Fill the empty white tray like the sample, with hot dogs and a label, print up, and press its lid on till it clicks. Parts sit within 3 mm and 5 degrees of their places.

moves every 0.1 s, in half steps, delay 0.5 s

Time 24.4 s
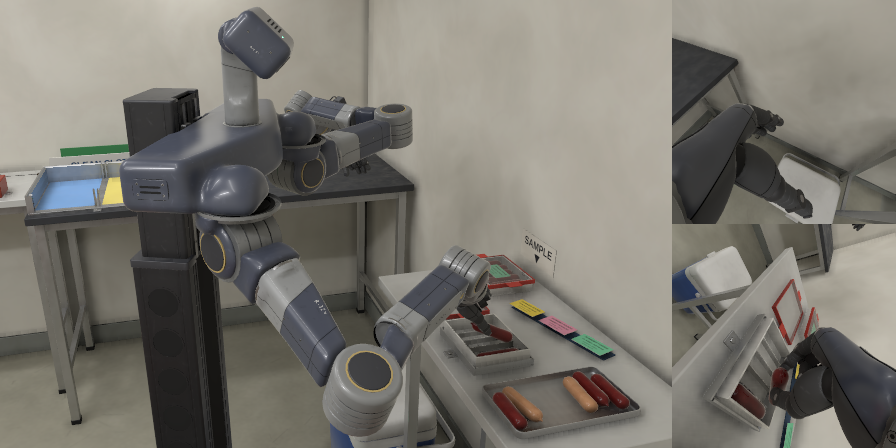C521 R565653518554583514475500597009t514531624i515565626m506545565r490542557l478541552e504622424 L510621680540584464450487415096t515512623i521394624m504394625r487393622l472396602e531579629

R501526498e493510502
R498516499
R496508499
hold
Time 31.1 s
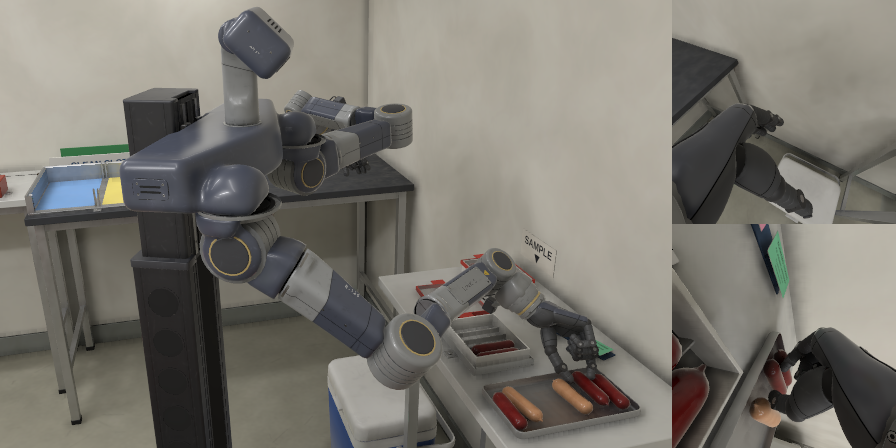C521 R605664493518571431597500525015t515526624i515569625m507544574r490540566l478539560e521630460 L510621680540584464450487415096t515512623i521394624m504394625r487393622l472396602e531579629

R498506499
Rt500500499
hold
hold
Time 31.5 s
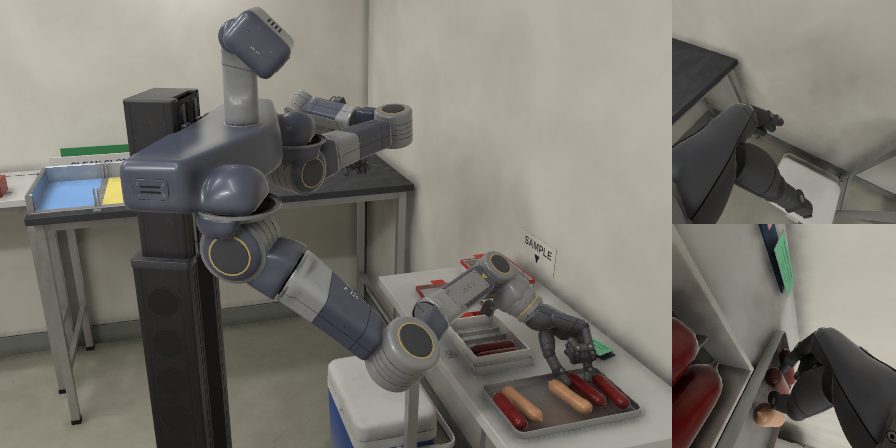C521 R604666493518571432597500525015t515525625i515568625m507544574r490540566l478539560e521631460 L510621680540584464450487415096t515512623i521394624m504394625r487393622l472396602e531579629

hold
Rt500504500i500495500
hold
Ri500495500
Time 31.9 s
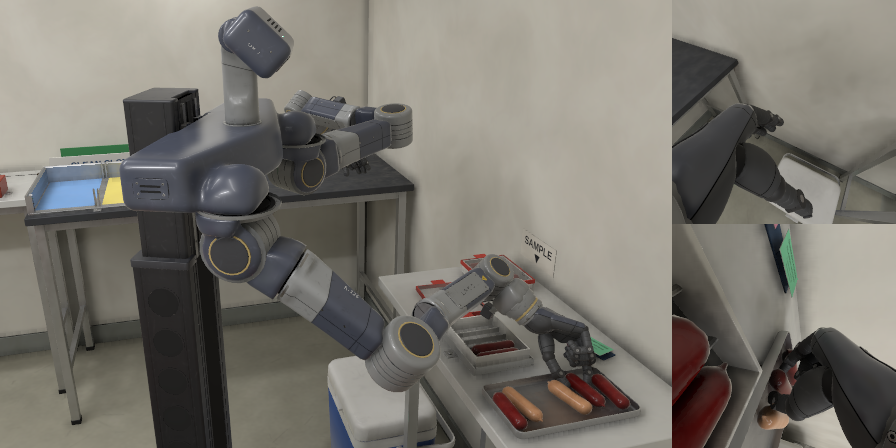C521 R604667493518571431597500525015t515526624i515567625m507544574r490540566l478539560e521631460 L510621680540584464450487415096t515512623i521394624m504394625r487393622l472396602e531579629

hold
Rt501507498i501492497m500499499r500500498l500500499
Rt501513497i502487496m500500497r500500497l501500497
R499486498t501514496i502487495r500500497
R499468498t501514496i502487496m500500497r500500497l501501497
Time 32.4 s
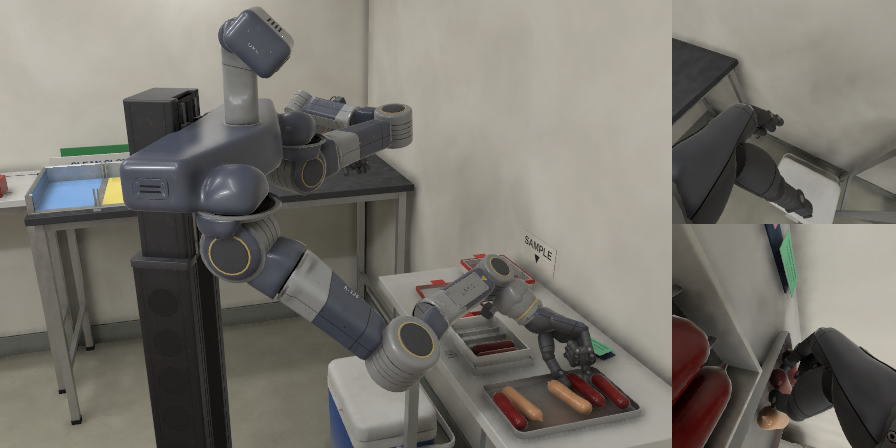C521 R604667493518571432597500525012t515527624i515564626m507544574r490540566l478539560e521631460 L510621680540584464450487415096t515512623i521394624m504394625r487393622l472396602e531579629

R496452501502498501500t501514496m500500497r500500497
R491442504501496502500m500500497r500500497l500500498
R483446508501486502500m500500497r500500497l500500498
R472458517503474505500
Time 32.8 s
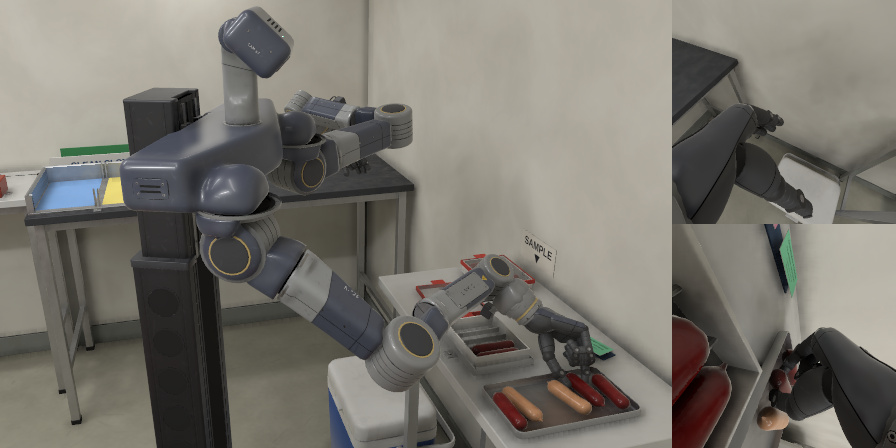C521 R604667493518571431597500525009t515528624i515562625m507544572r490540564l479539558e521631460 L510621680540584464450487415096t515512623i521394624m504394625r487393622l472396602e531579629

R464472523503466505500m500500497r500501497l500501498e488500463
R462486524503464505500
R462496524505464506500m500500497l500501498
R462498524504462507500
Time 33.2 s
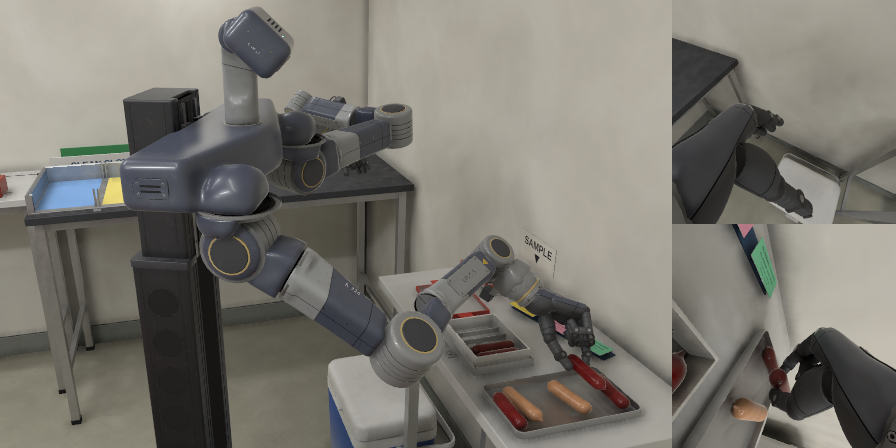C521 R602655495520572433595501530009t515529624i515562625m507544568r490540560l479540554e522628457 L510621680540584464450487415096t515512623i521394624m504394625r487393622l472396602e531579629

R462498524504462507500m500501498r500501499l500501499
R462498522505464506500
R462500522505464506500
R462500524503462505500r499502499e483500472
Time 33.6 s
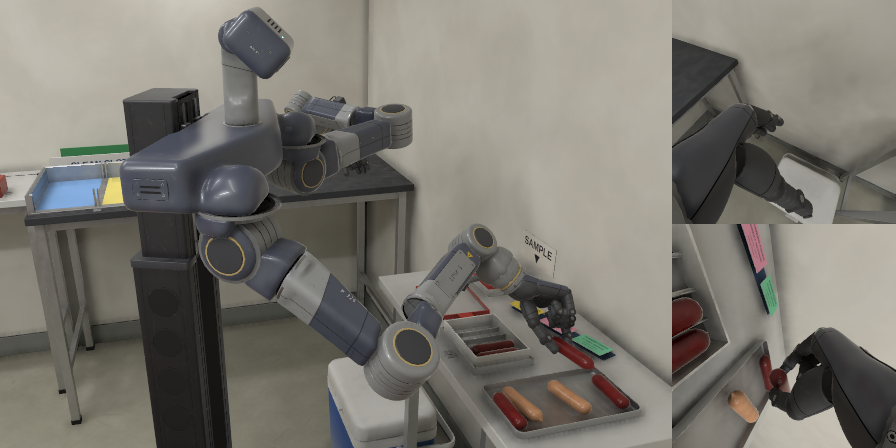C521 R596651500533574441586503552009t515529624i515562625m507544565r490541557l478541552e519629451 L510621680540584464450487415096t515512623i521394624m504394625r487393622l472396602e531579629

R462498524503462505500
R464498523504464507500
R464498523504464507500
R465498521505464506500
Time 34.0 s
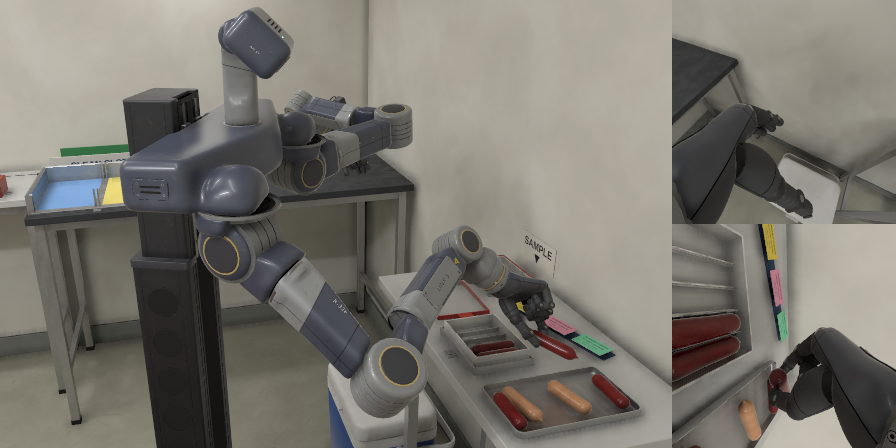C521 R587651506546578456564505576009t515529624i515562625m507545563r490542556l478542551e513632443 L510621680540584464450487415096t515512623i521394624m504394625r487393622l472396602e531579629

R465498521505464506500
R464498523504462507500
R464498523504462507500
R464498523505464506500
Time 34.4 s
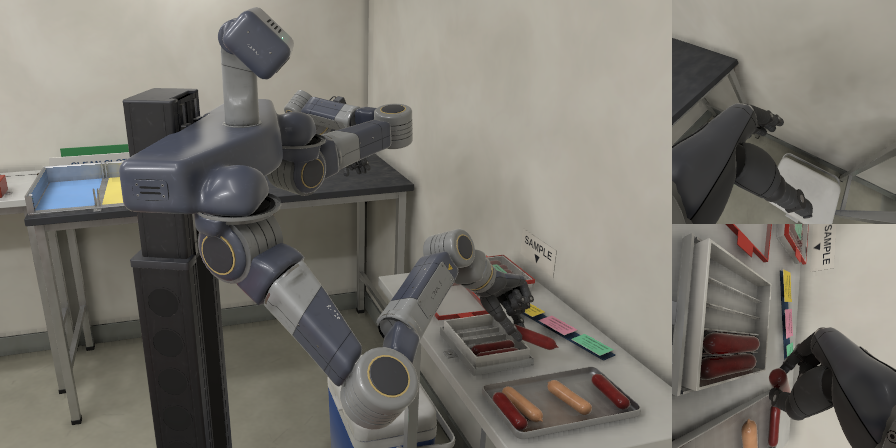C521 R580652512552580470543506590009t515529624i515562625m507545563r490543556l478542551e510632439 L510621680540584464450487415096t515512623i521394624m504394625r487393622l472396602e531580629

R467500522505464506500
R467500520504464507500
R472504517503466505500e503492497
R480508513503468505500
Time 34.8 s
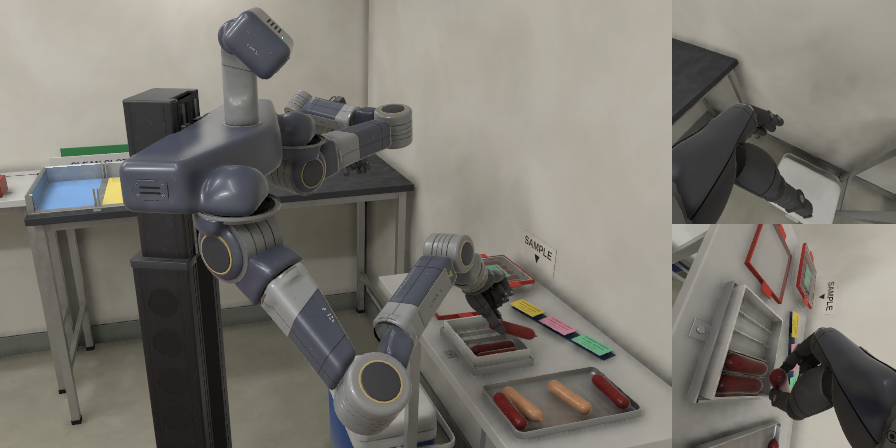C521 R572651519554584490512504599009t515529624i515563625m507545563r490543556l478542551e507631435 L510621680540584464450487415096t515512623i521394624m504394625r487393622l472396602e531580629

R488506505503478503500
hold
R496500499500498500500
hold
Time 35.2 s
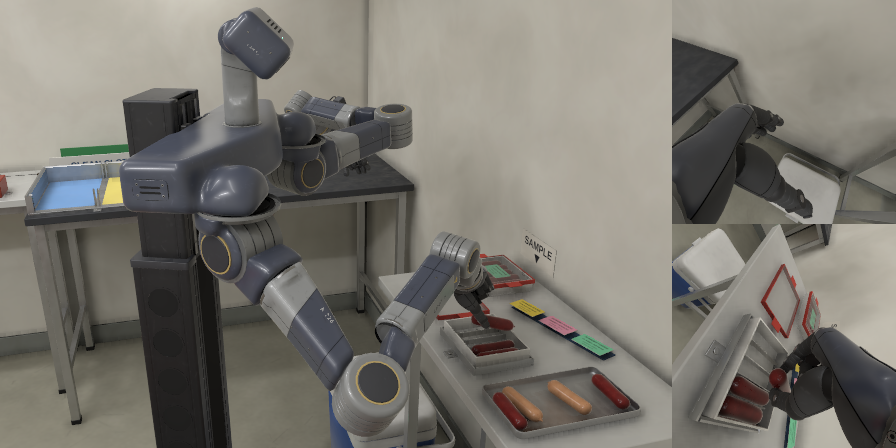C521 R566652523551586505487502599009t515529624i515563625m507545563r490543556l478542551e507631434 L510621680540584464450487415096t515512623i521394624m504394625r487393622l472396602e531580629

hold
R502506501498504506500
R510516503494508513500
R510524503495506511500
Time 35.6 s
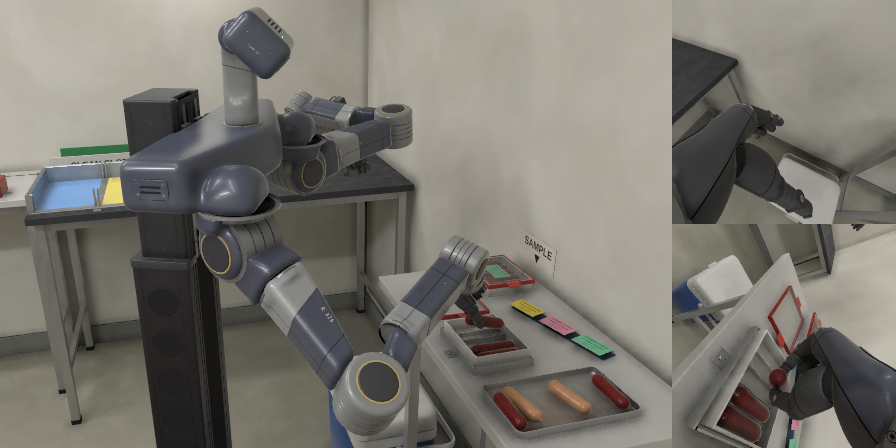C521 R564653525548587513474500597009t515529624i515563625m507545563r490543556l478542551e507631434 L510621680540584464450487415096t515512623i521394624m504394625r487393622l472396602e531579629

R504528501
R499526498499502502500
R497518497
R498508499
R498502499
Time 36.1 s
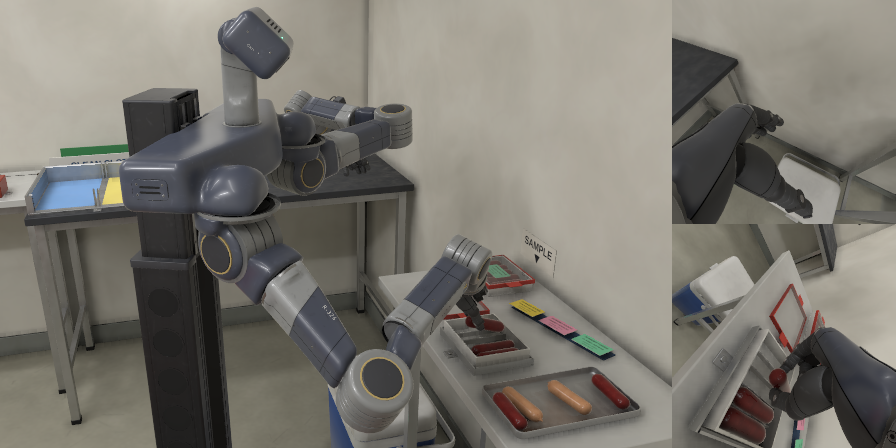C521 R565656526544590509478501597009t515529624i515563625m507545563r490543556l478542551e510630436 L510621680540584464450487415096t515512623i521394624m504394625r487393622l472396602e531579629

hold
hold
Rt500512497
Rt500506499i501494499
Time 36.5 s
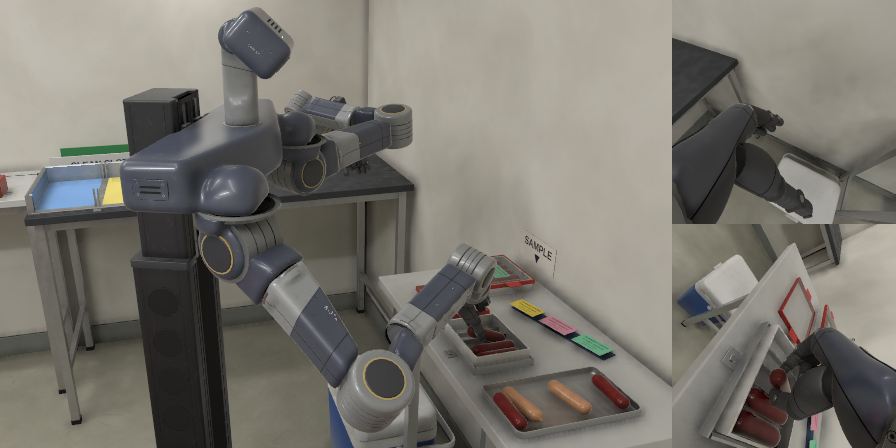C521 R565661526542590508479501598009t515529624i515563625m507545563r490543556l478542551e509632437 L510621680540584464450487415096t515512623i521394624m504394625r487393622l472396602e531579629

Rt500499500i500501500
Rt500499500i500502500
Rt500498500i500502500
hold
hold
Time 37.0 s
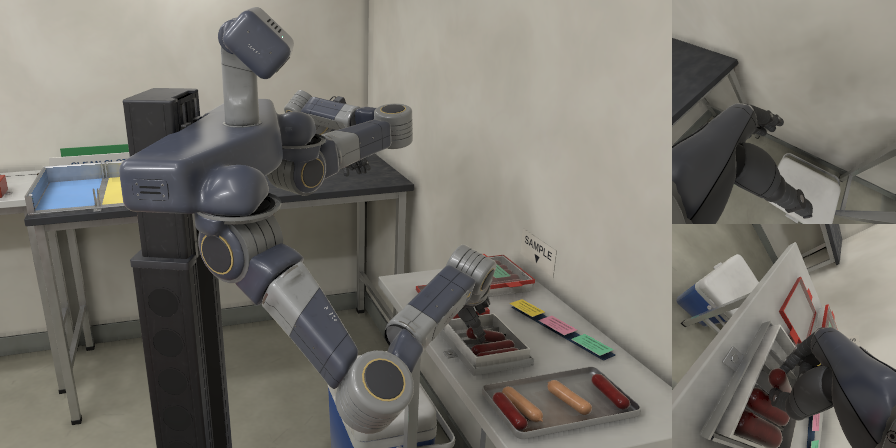C521 R565661526542590508479501598010t515529624i515563625m507545563r490543556l478542551e508632437 L510621680540584464450487415096t515512623i521394624m504394625r487393622l472396602e531579629

Rt500498500
hold
R501486496
R504466495499504498500
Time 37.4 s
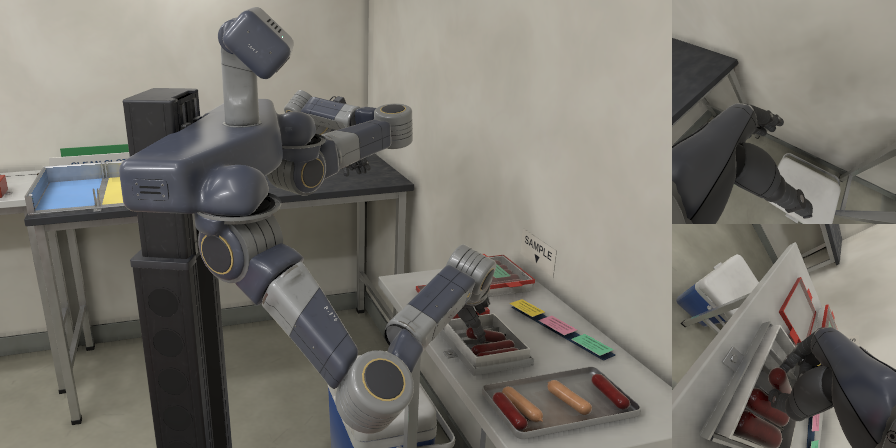C521 R565661526542590508479501598013t515527624i515566626m507545563r490543556l478542551e508632437 L510621680540584464450487415096t515512623i521394624m504394625r487393622l472396602e531579629

R511462491499514496500t501500500i500501500m500499504r500499502l500499501
R524476482497526495500t500501500i500502500m500498507r500498506l501498505e506484493
R534490475496534493500t500500501m500497505r500499504l500499503e506486495
R537498473496538493500m499498504r500497504l501499505e503492497
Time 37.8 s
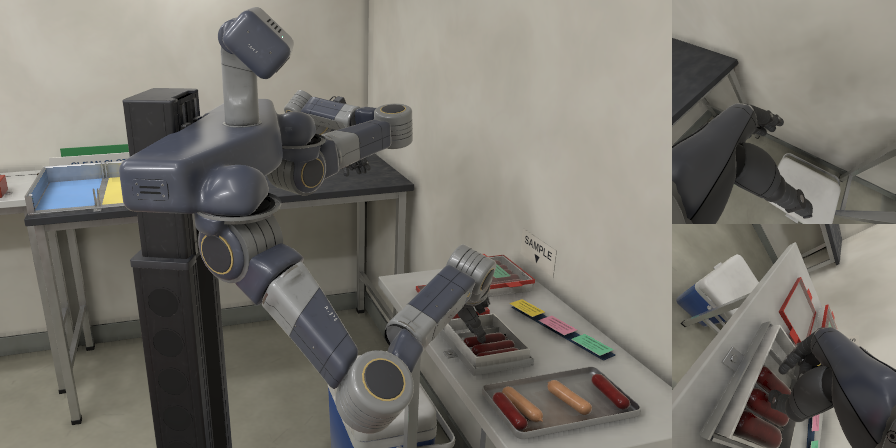C521 R565661526542590508479502598014t515526624i515566626m507545563r490543556l478542551e509632437 L510621680540584464450487415096t515512623i521394624m504394625r487393622l472396602e531579629

R538498476496538491500m499499503r500498504l501499504
R538498476495536490500
R536500475494536492500m500500502
R536500475496536493500m500501502r500500502l500500501
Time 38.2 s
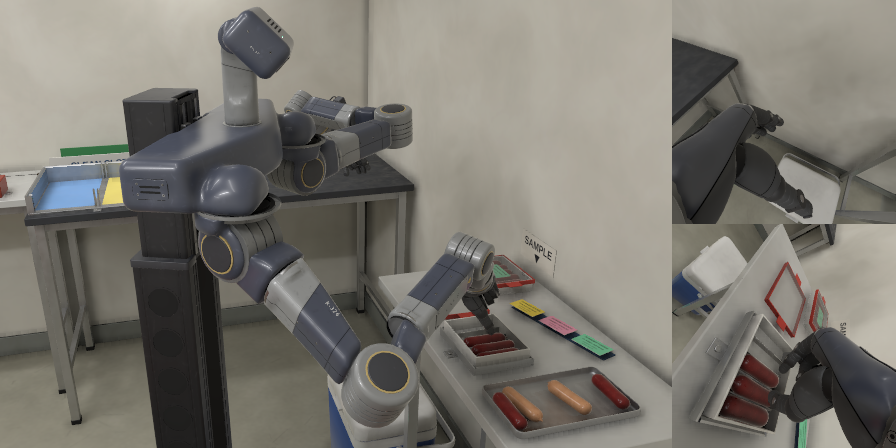C521 R570654523546589500493504600014t515526624i515567626m507543568r490542559l478540554e510628436 L510621680540584464450487415096t515512623i521394624m504394625r487393622l472396602e531579629

R537500473496536491500
R539500474495536490500r500501502
R538498476494538492500m500501501
R538498476496538493500m500501501
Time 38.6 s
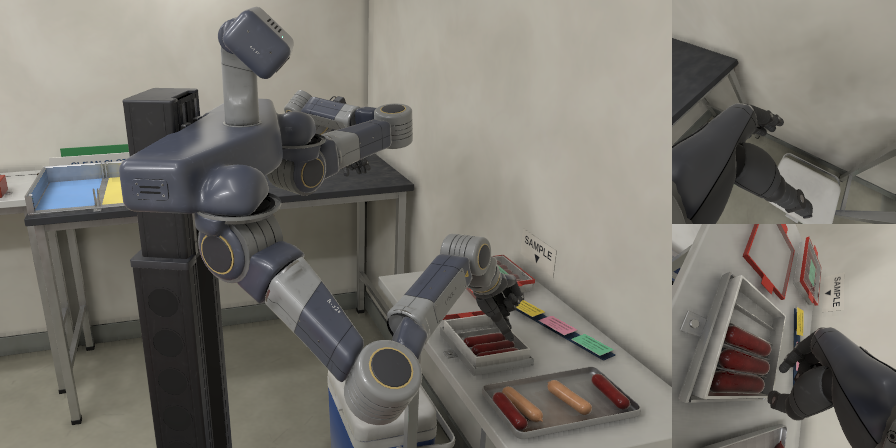C521 R579654517549586483522507597014t515526625i515568626m506542571r490540564l479539558e511627436 L510621680540584464450487415096t515512623i521394624m504394625r487393622l472396602e531579629

R539500474496536491500m500501501
R539500474495536490500
R539500474494536492500e525486530
R539498474494536492500
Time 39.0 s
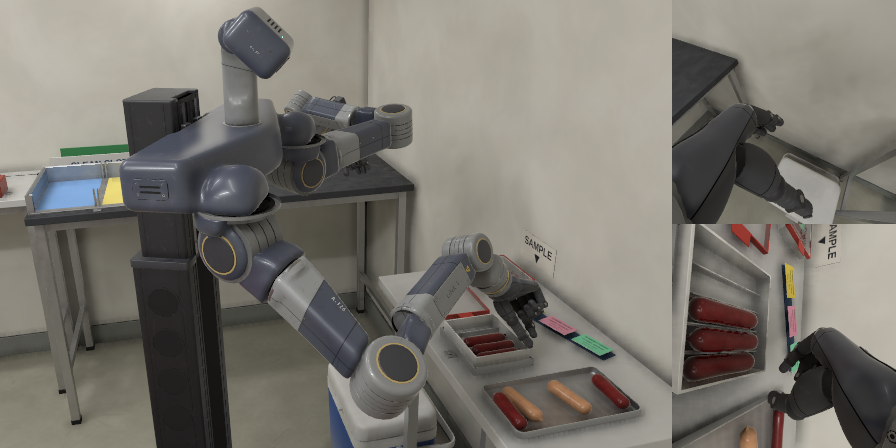C521 R589654510546582464552508585014t515526625i515568626m506543573r490540566l478539559e515628441 L510621680540584464450487415096t515512623i521394624m504394625r487393622l472396602e531579629

R539500474495536490500
R539500474496536491500
R539502474496536493500
R539508474494536492500
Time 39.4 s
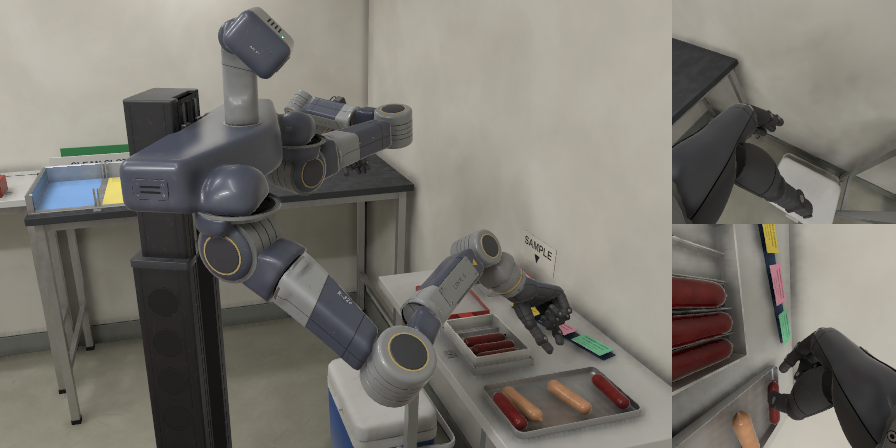C521 R597655505540578451571507570015t515526625i515568626m506543574r490540566l478539559e517627446 L510621680540584464450487415096t515512623i521394624m504394625r487393622l472396602e531579629

R536514477494532492500
R531518480496528493500
R518516487497518495500
R504506493
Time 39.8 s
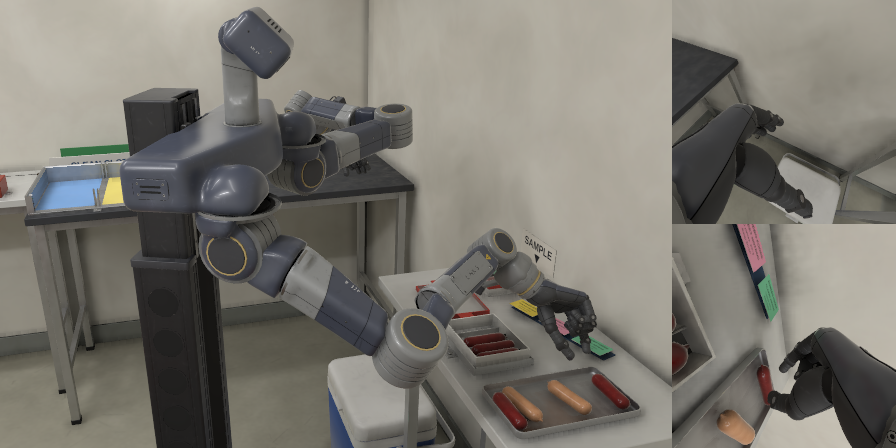C521 R606655499528574439588504546015t515526625i515568626m506543574r490540566l478539559e522625453 L510621680540584464450487415096t515512623i521394624m504394625r487393622l472396602e531579629

R499500498501500498500
R497498497
Rt500502500i500498500
R495508494
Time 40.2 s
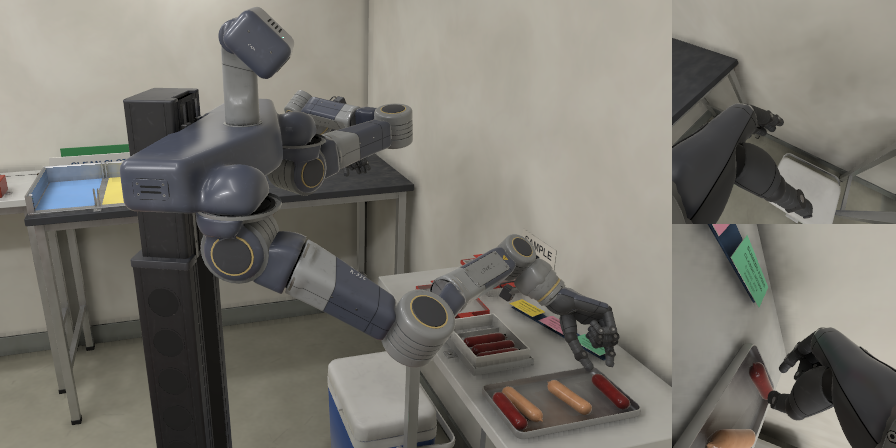C521 R613658494516570431597501524015t515526625i515568626m506543574r490540566l478539559e526622463 L510621680540584464450487415096t515512623i521394624m504394625r487393622l472396602e531579629

R492522491
R490526491
R489520495
R490514497
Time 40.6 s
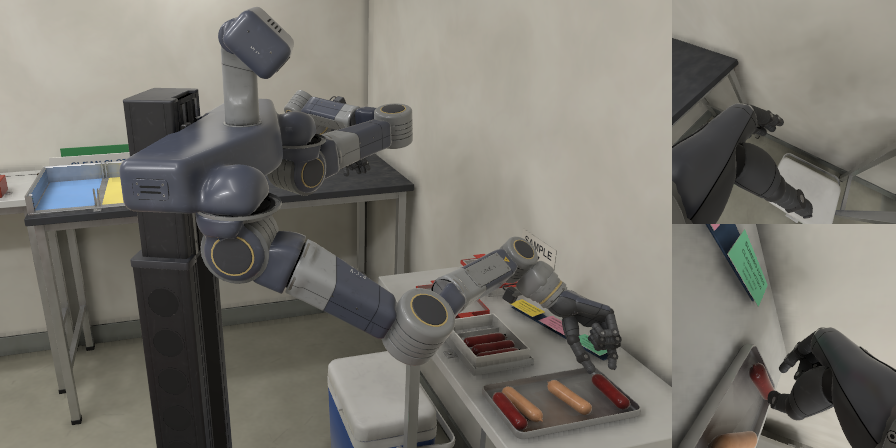C521 R614658493516570431597500523014t515526625i515568626m506543574r490540566l478539559e527622465 L510621680540584464450487415096t515512623i521394624m504394625r487393622l472396602e531579629

R490514497e499502498
R491516495t500500499
R495512496
R496508499
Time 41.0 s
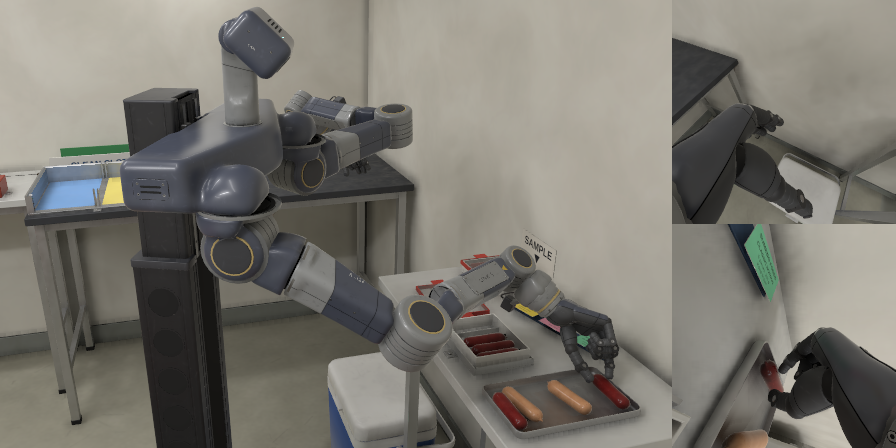C521 R613663492516570431597500523012t515528625i515566626m506543574r490540566l478539559e525624464 L510621680540584464450487415096t515512623i521394624m504394625r487393622l472396602e531579629

R498502499
hold
hold
Rt500504501i500494500
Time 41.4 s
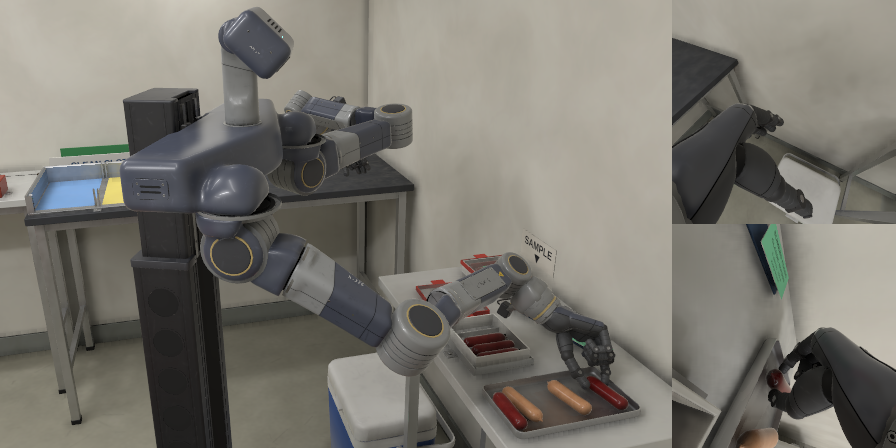C521 R611666492517570431597500523012t515528624i515567626m506543574r490540566l478539559e524626462 L510621680540584464450487415096t515512623i521394624m504394625r487393622l472396602e531579629

hold
Rt500501500i500498499
Rt501507498i501493498m500500499r500500499
Rt501512496i502488496m500500497r500500497l501500497
Rt501515495i502486495
R497496497m500500497r500500497
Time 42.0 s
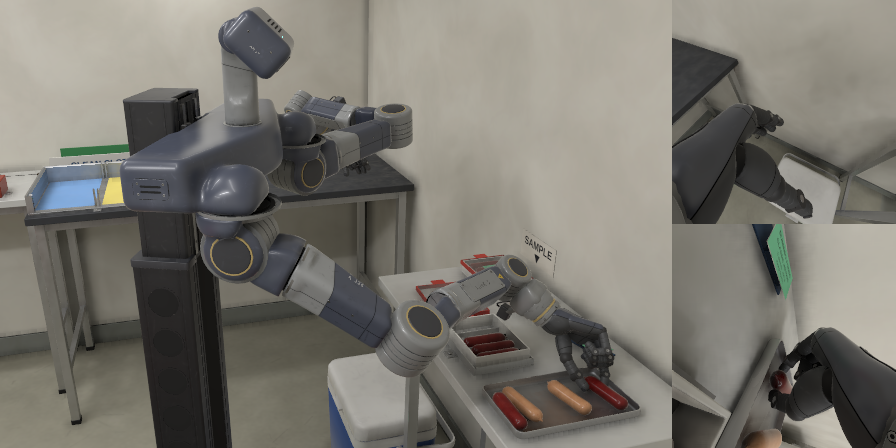C521 R611667492517570431597500523012t515528624i515566626m506543574r490540566l478539559e524626463 L510621680540584464450487415096t515512623i521394624m504394625r487393622l472396602e531579629

R496480499t501515496i502485496m500500497r500500497l501500498
R498462499m500500497l501501498
R498448501500498500500m500500497r500500497l500500498
R490446505502494501500m500500497l500500498
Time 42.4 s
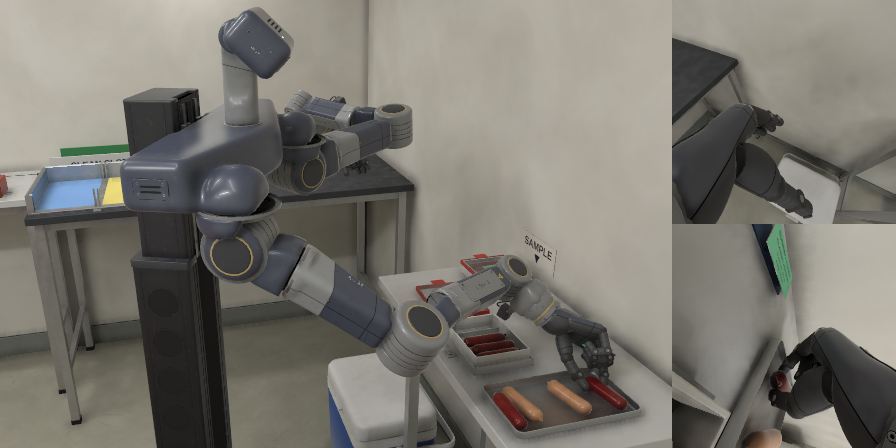C521 R611667492516570431597500523010t515529625i515564626m506544573r490540565l479539558e524626463 L510621680540584464450487415096t515512623i521394624m504394625r487393622l472396602e531579629

R477452514501482502500m500500497r500501497l500500498
R465460521503474505500e492494464
R459476528503468505500t500514496m500500497r500501498l500501498e488500463
R458488529503466505500
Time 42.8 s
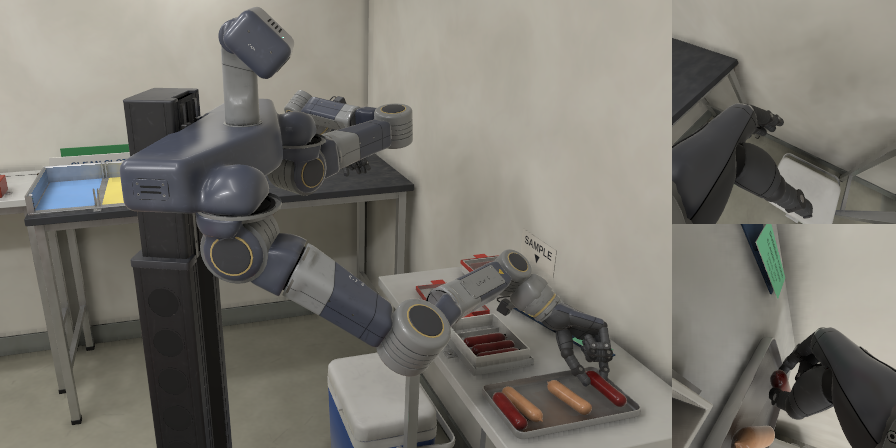C521 R611662492517570431597500524008t516530624i515563626m506544569r490540561l479540555e525624462 L510621680540584464450487415096t515512623i521394624m504394625r487393622l472396602e531579629

R456498529504466507500m500501498r500501498l500501499
R456498529505466506500
R456498529503466505500
R457498527503466505500i503485495r499502499l500501500
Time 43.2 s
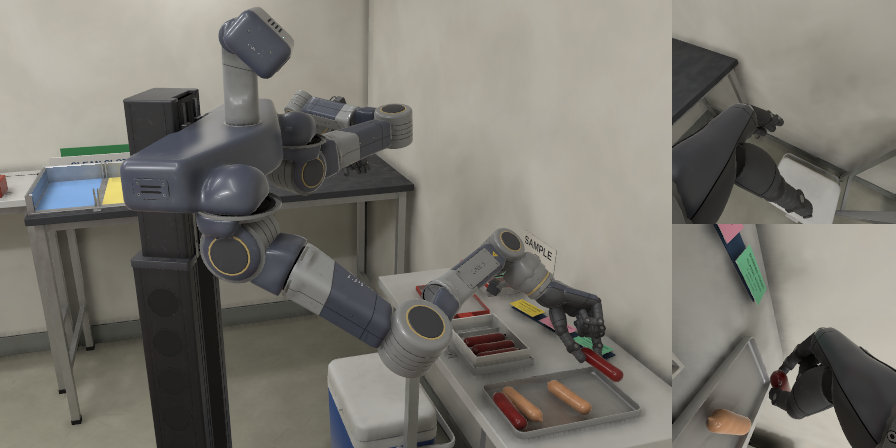C521 R607653495523572434594502535008t516530624i515563626m507544565r490541558l479540553e524623457 L510621680540584464450487415096t515512623i521394624m504394625r487393622l472396602e531579629

R456498529505466506500
R458498529505466506500e484502475
R459498528503466505500
R459498528502464507500
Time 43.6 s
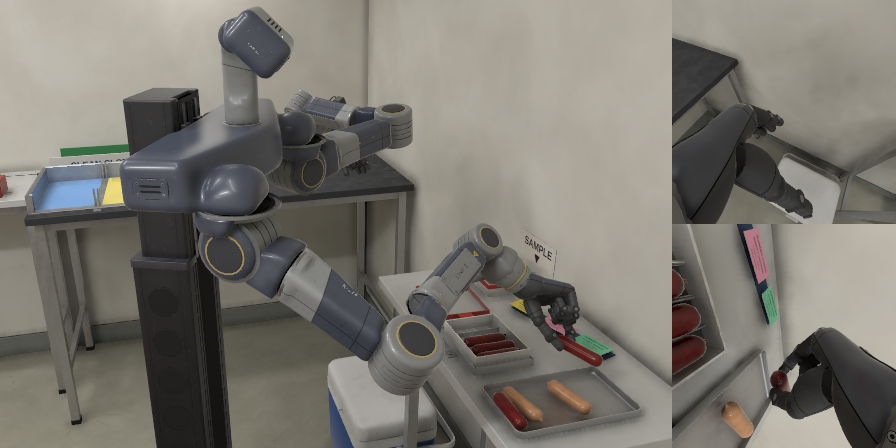C521 R597651503538575446579504561009t515530624i515563626m507545563r490542556l478541551e519626447 L510621680540584464450487415096t515512623i521394624m504394625r487393622l472396602e531579629

R459498528504464507500
R459498528505466506500
R459500528505466506500
R459498528505466506500
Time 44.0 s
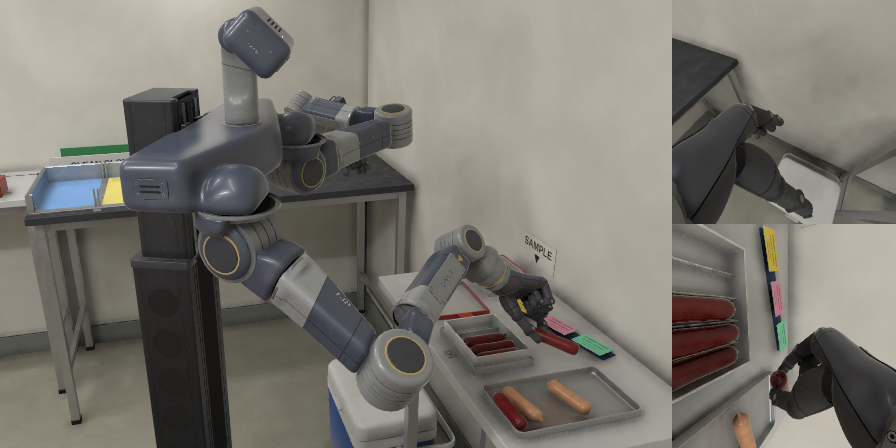C521 R589651510547577457562505578009t515530624i516563626m507545563r490543556l478542551e516628443 L510621680540584464450487415096t515512623i521394624m504394625r487393622l472396602e531579629

R459498526503466505500
R459498528503466505500
R461498528504466507500e501490490
R461498528504464507500e502488492
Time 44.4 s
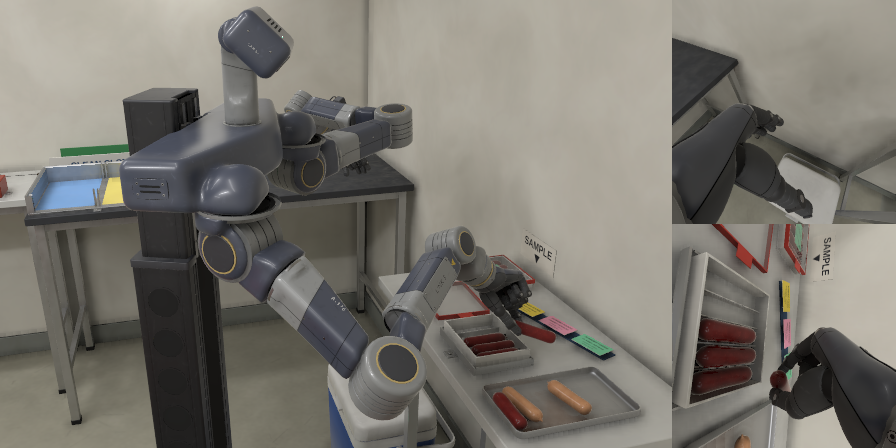C521 R581651517553580473539506592009t515530624i516563626m507545563r490543556l478542551e513628439 L510621680540584464450487415096t515512623i521394624m504394625r487393622l472396602e531579629

R464500525503464505500e501494496
R467504522505466506500
R475508516505470506500t502514496
R485508510503476505500
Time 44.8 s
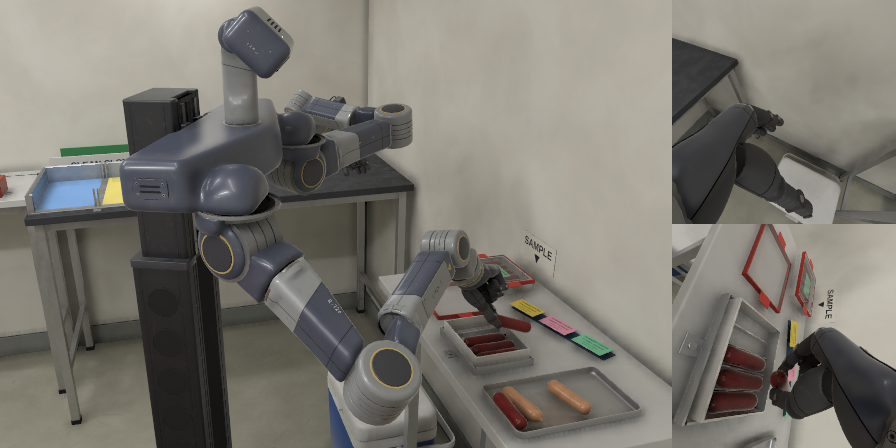C521 R571651525555583491510504599009t515530624i516563626m507545563r490543556l478542551e511627436 L510621680540584464450487415096t515512623i521394624m504394625r487393622l472396602e531579629

R491504504501486502500
hold
hold
R500506500496512499500
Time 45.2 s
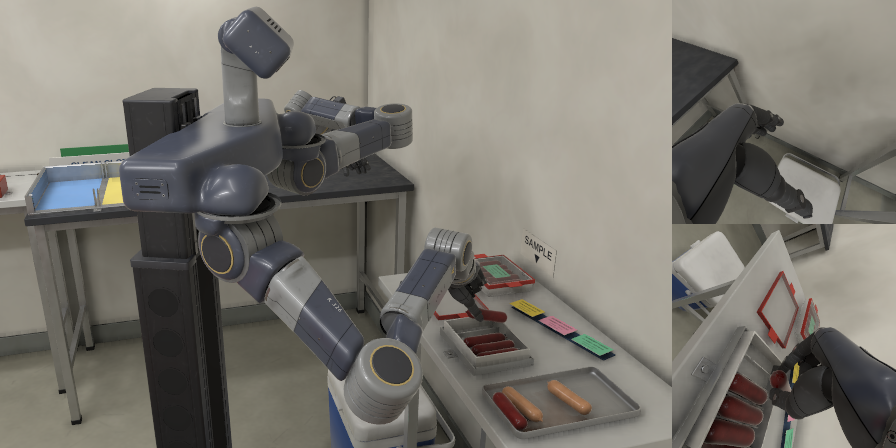C521 R563652531551586508483501599009t515530624i516563626m507545563r490543556l478542551e511627435 L510621680540584464450487415096t515512623i521394624m504394625r487393622l472396602e531579629

R503516503492520500500
R501526504494516500500
R500530500498508499500
R498526499e494508500
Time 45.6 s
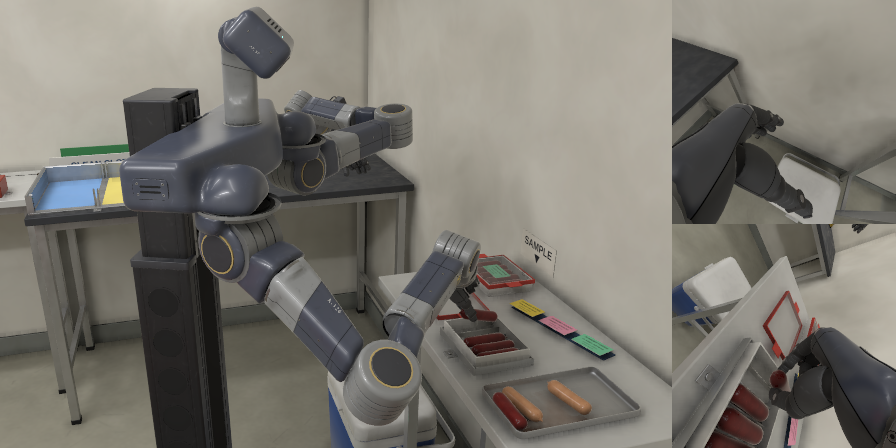C521 R562653532549586513474500597009t516530624i516563626m507545563r490543556l478542551e511627435 L510621680540584464450487415096t515512623i521394624m504394625r487393622l472396602e531579629

R499516498501502498500
R499508498
hold
hold
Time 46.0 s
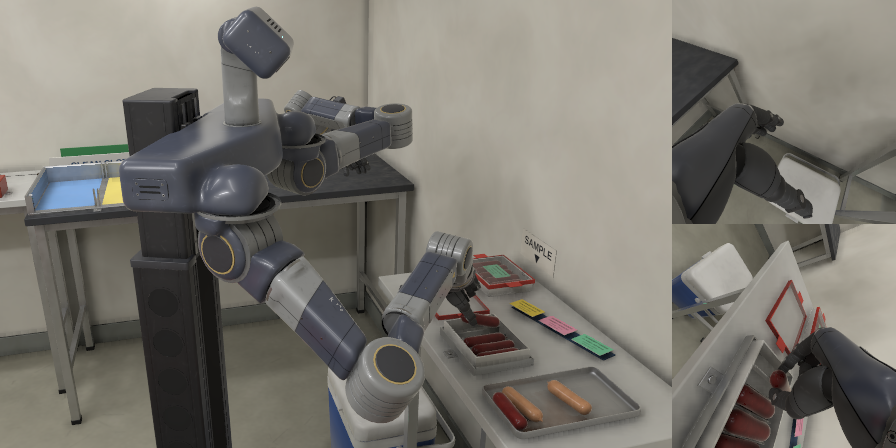C521 R563657532550587505484504599009t516530624i516563626m507545563r490543556l478542551e512628437 L510621680540584464450487415096t515512623i521394624m504394625r487393622l472396602e531579629

Rt501511497i501489496
Rt500504499i500496499
Rt500499500i500501500
Rt500498500i500502500
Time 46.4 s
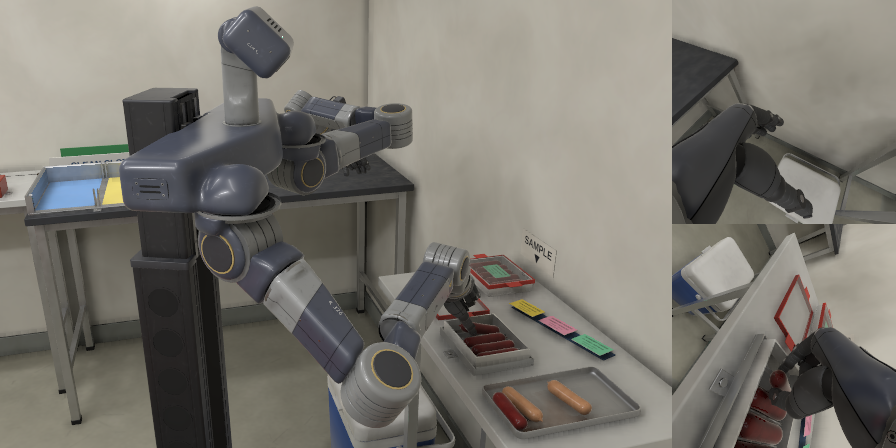C521 R563661532550586504486504599009t516530624i516563626m507545563r490543556l478542551e511629437 L510621680540584464450487415096t515512623i521394624m504394625r487393622l472396602e531579629

Rt500497500i500502500
Rt500497500i500502500
hold
Rt500497500
